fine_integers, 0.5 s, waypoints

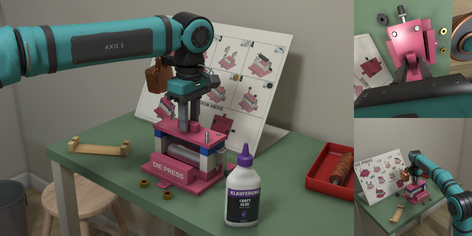R 608 -375 131, 0 0 -100, -97 26 0, 30. Camera -274 -767 578, 82 40 -41, 43 -90 -1
60843,-37537,13135,-19122,24911,72,3045

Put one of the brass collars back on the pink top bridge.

57882,-37681,18685,-19129,24909,67,3045
